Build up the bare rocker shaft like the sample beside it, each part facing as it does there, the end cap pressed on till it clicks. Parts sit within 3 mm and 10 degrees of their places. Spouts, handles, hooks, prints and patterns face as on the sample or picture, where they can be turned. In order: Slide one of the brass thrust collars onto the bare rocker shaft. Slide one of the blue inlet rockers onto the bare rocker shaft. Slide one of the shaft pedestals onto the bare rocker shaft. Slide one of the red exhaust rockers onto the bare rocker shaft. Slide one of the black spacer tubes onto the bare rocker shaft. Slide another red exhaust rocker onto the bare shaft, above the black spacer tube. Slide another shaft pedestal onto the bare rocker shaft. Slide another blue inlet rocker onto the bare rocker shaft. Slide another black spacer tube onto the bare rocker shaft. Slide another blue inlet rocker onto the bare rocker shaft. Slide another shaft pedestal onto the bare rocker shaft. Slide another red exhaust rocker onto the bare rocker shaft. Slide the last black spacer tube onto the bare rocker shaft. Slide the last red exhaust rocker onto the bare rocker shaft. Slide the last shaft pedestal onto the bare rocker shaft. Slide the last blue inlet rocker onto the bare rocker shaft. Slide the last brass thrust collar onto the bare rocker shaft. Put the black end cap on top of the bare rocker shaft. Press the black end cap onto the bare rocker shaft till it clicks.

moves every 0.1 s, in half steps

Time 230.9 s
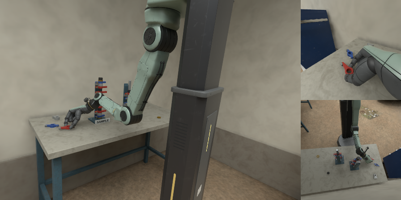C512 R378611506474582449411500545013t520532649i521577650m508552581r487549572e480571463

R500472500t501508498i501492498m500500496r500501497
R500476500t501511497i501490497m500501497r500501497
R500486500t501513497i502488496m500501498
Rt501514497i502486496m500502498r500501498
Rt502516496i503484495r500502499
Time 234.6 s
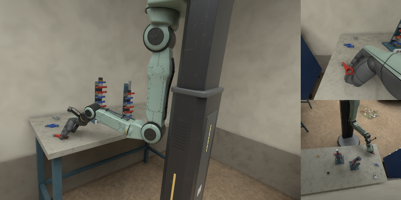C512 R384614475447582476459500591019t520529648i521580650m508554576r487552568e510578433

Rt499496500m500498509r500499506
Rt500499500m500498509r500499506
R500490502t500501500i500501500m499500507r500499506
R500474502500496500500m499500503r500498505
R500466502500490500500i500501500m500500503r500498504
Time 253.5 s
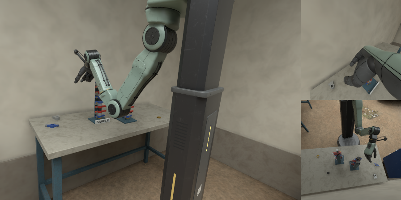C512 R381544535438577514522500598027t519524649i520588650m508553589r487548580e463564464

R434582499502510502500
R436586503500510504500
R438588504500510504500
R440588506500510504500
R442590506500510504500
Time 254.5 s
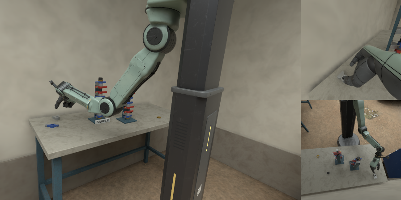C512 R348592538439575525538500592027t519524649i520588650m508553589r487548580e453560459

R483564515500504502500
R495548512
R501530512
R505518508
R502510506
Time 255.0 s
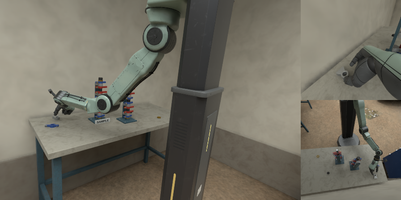C512 R346604541438574527540500592027t519524649i520588650m508553589r487548580e450557461

hold
hold
hold
R486510507
R471522512
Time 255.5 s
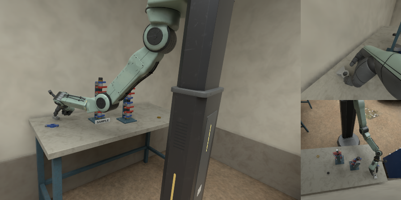C512 R344606542438574527540500592027t519524649i520588650m508553589r487548580e448555462

R469528512
R477532510
R488526505
R498520500
hold
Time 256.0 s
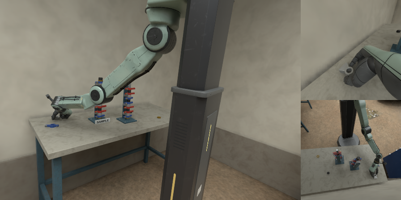C512 R340614544438574527540500592027t519524649i520588650m508553589r487548580e440547465

R498502500
hold
Rt500505500i500495500
Rt500507500i500494500
Ri500493500
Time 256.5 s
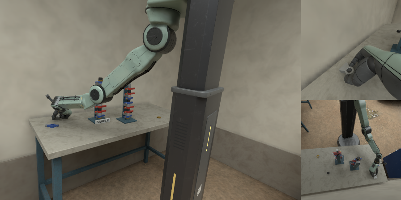C512 R339613544438574527540500592019t520530649i520584650m508553589r487548580e439547465

Rt500505500i501493500
Rt500505500i501493500
Rt500505499i501494499
Rt501515495i502484495m500500497r500501497
Rt503525492i504475491m500499496r500500496
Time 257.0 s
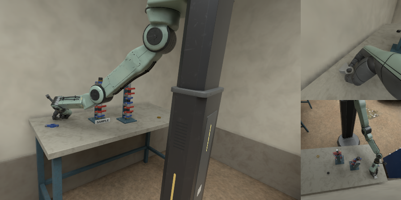C512 R340614544438574526540500592015t519532649i521579650m508553588r487549578e439547465

R500496500t503528491i504473490
R500488500t503529491i504473490m500500496r500500497
R500480500m500500496r500500497
R500474500m500500496r500500497
R500472500m500500496r500500497
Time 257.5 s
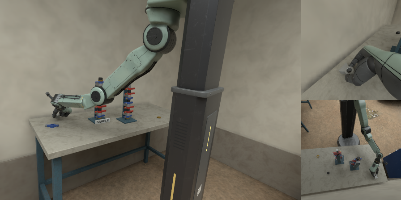C512 R339609544438574526540500592013t519533648i520578650m508552582r487548573e441548465

R500474500m500500496r500501497
R502484500
R500492500t505528491m500501497r500501497
R500498500
hold
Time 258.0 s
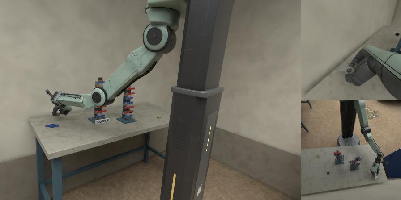C512 R340606544438574526540500592014t520533648i520578650m509553577r487550569e442550464

Rm500501499r499502499
R504488500
R510468497
R524454494
R541454489
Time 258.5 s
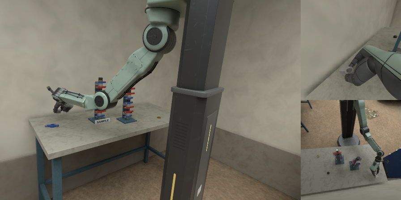C512 R343599543438574526540500592014t520533648i520578650m509554576r486552568e446553463

R551454488
R559456486
R567456485502502502500
R573456483
R581454480
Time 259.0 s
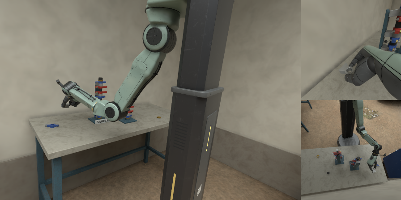C512 R359587539438574527540500591014t520533648i520578650m509554576r486552568e461565457

R587452480
R591452480500502500500
R593452479
R593452479502502500500
R595452481
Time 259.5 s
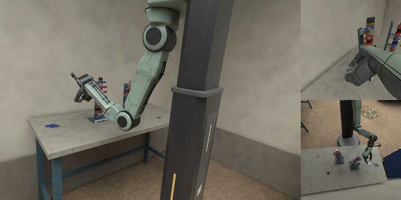C512 R384574532438573529541499591014t520533648i520578650m509554576r486552568e478573450

R595450485500502500500
R596450491500502502500
R594450499
R595448507502502500500
R593448515502504500500
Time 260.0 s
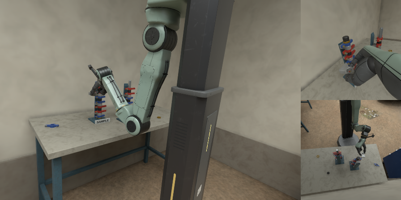C512 R413558531438572530542499591014t520533648i520578650m509554576r486552568e491577446

R592448524
R589448534
R585448544500502500500
R582450550
R578452557502504500500
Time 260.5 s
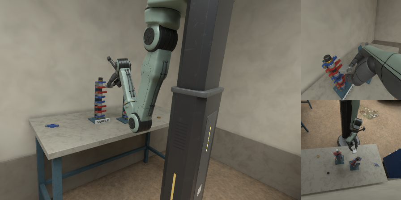C512 R435545540437572531543499590014t520533648i520578650m509554576r486552568e493576452

R575452563
R571452567
R567454571502502500500
R563458572
R559462566500504500500
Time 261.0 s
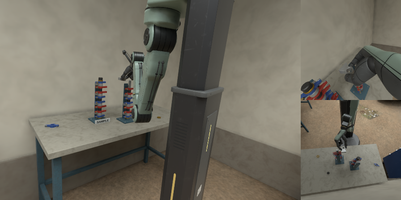C512 R456532560438571533545498589014t520533648i520578650m509554576r486552568e494571472

R552468556
R539476545
R528486532
R515498517502502502500
R507508508
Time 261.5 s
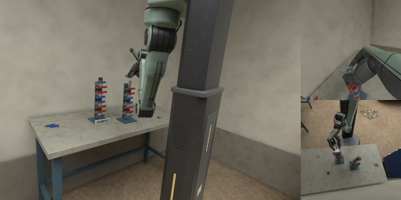C512 R465528569438571533546499589014t520533648i520578650m509554576r486552568e497566482

R500512500
R500508498
R500504500
hold
hold
hold
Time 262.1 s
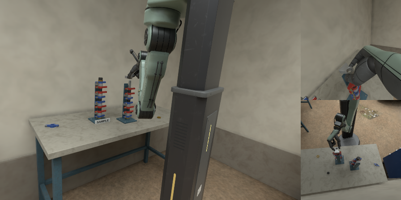C512 R465530570438571534547498589014t520533648i520578650m509554576r486552568e498567480

R500510498
R500520498
R500524498
R500522500
R500524500
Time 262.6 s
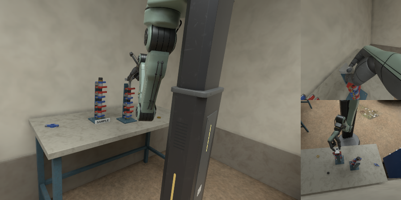C512 R465535569438571534547498588014t520533648i520578650m509554576r486552568e499570475

R500528500
R500538500
R500546500
R500540498
R500530498
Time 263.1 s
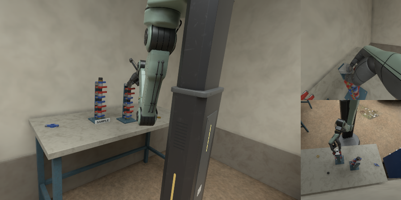C512 R465545569438571534546499589014t520533648i520578650m509554576r486552568e500573467

R500516500
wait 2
Rt502522494i503480494
Rt501507498i501493498
Rt500499500i500501500
hold
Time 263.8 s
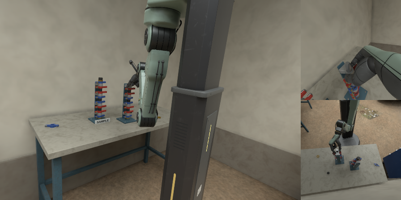C512 R465547570438571534547498589016t520532648i520580650m509554576r486552568e501574465

Rt500499500
Ri500500499
Rt500497500i500502500
Rt500494500i499507500m500499504r500499503
Rt500494500m500500507r500498507
Rt500497500i500504500m500500507r501497508
R502500498m499500507r501498507
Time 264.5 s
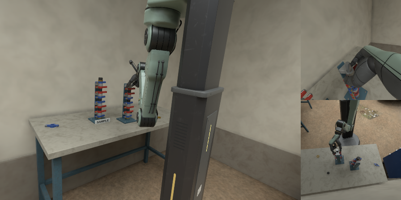C512 R465547570438571534547498588027t520525649i519587650m509554582r486549574e501574465

R517496489t500501500i500499500m499499506r500499505
R533492478500498498500m500500503
R530494464500494498500m500500502
R517502451500488500500m500500502
R488516437498480498500
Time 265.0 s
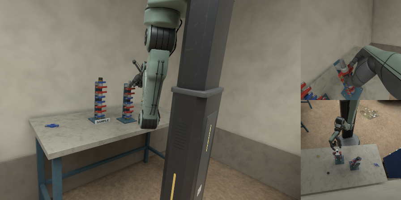C512 R471546563437571532544498590025t520526649i520587650m508553588r486548579e504575460

R461528425498474496500
R442536424498470496500
R433538431498468496500
R425540437498468496500
R420542444498470498500
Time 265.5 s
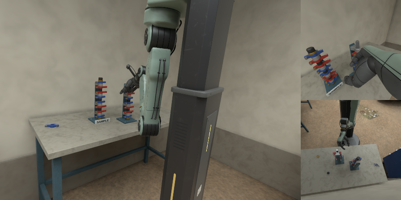C512 R455556541434574512516498599025t520526649i520587650m508553589r486548579e504578445

R414542452500470498500
R409540458500468498500
R405542465500468496500
R404544469500470496500
R402542473500470498500
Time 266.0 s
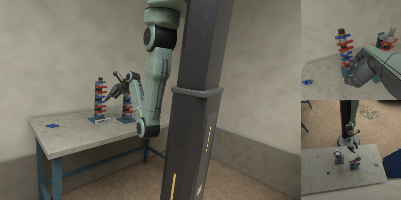C512 R432566530436576494490499599025t520526649i520587650m508553589r486548579e504578441

R400540477500470498500
R398540481500470498500
R399542483500470498500
R399542485502470498500
R397540487502472498500
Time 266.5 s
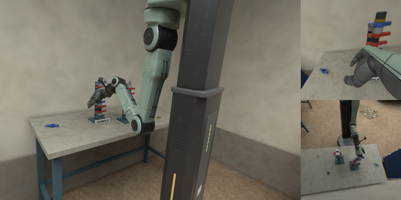C512 R405578523442578476461500592025t520526649i520587650m508553589r486548579e496577450

R397540487502472498500
R397540487502472498500
R397542487502472498500
R399544487504472498500
R401544487504472498500
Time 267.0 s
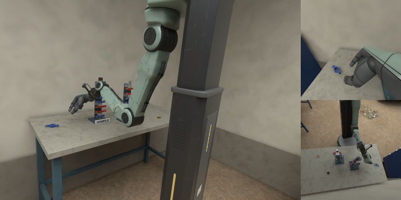C512 R374592518455581461435500576025t520526649i520587650m508553589r486548579e481571461

R405542489502476498500
R417540492502480500500
R435536495502484500500
R458530497502492500500
R478524502502498500500
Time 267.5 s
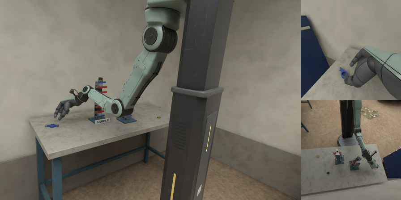C512 R355602516464582455422501563025t520526649i520587650m508553589r486548579e466563469

R490516503
R494510502
hold
hold
hold
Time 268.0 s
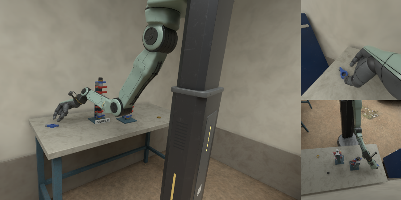C512 R353605516464582455422500563025t520526649i520587650m508553589r486548579e465563470

R491510487500498500500
R482522475
R482530477
R487534483
R493528490
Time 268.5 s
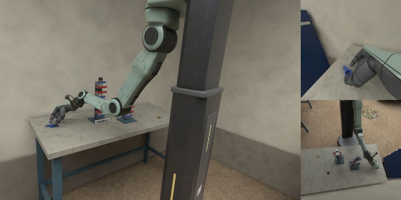C512 R350611511465582455422500562025t520526649i520587650m508553589r486548579e464562468

R498520498
R500512500
hold
hold
Rt499501500i500498500
Rt499504500i500495500
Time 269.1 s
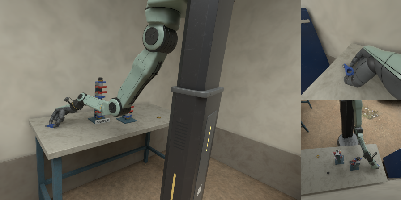C512 R350614511464582455422500562025t520526649i520586650m508553589r486548579e463562468

Ri500494500
Rt499504500i500494500
Rt499504500i500494500
Rt499504500i501494500
Rt499504500i501494500
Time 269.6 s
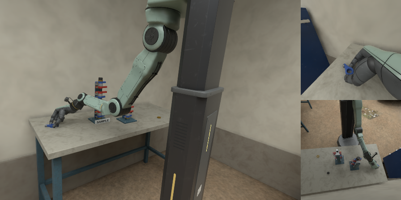C512 R350614511464582455422500562016t520530649i520578651m508553589r486548579e463562468

Rt499501500i500498500
Rt500508498i501492497m500500499r500500499
Rt500515496i502485495m500500496r500500497
R500500500t501520495i503481494r500500496
R500494500m500500496
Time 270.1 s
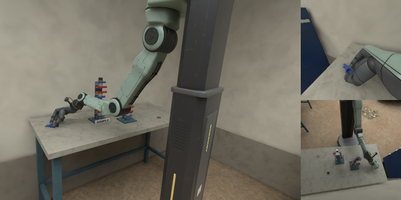C512 R350614511465582455422500562014t520531649i521576650m508553586r486548576e463562468

R500484500t500517496i502485496m500500496r500500497
R500474500t500510498i501490498m500500496r500500497
R500470500t501508498i501492498m500500496r500501497
R500472500t501509498i501490497m500500496r500501497
R500478500t502511497i502488496r500501497
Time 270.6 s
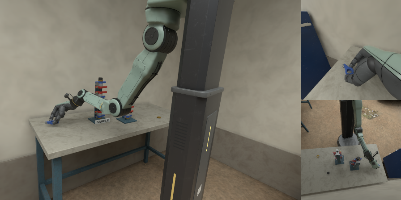C512 R350607511464582455422500562014t519531649i521576650m508553579r486549571e464563468

R500488500t502514497i502487496m500500497r500501497
Rt502516496i502486496m500501497r500501497
R500498500t502518495i503484495r500501498
Rt502520495i503482495r500502498
R504498498i503482494
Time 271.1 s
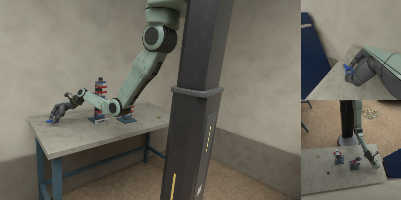C512 R350606511464582455422500562014t520532648i521576650m508554576r486552567e464563468

R515500485500506500500
R530500470500514500500i503481494
R545500453500522500500
R556500442500526502500
R563502433500530500500
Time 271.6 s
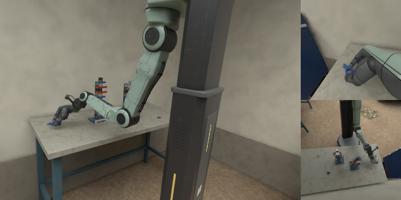C512 R361607500456582463435500576014t520532648i521576650m508554576r486552567e477572455

R565502429500532500500
R563504431500532500500
R562506435500530500500
R554510444498526500500
R543512455498522500500t503519495
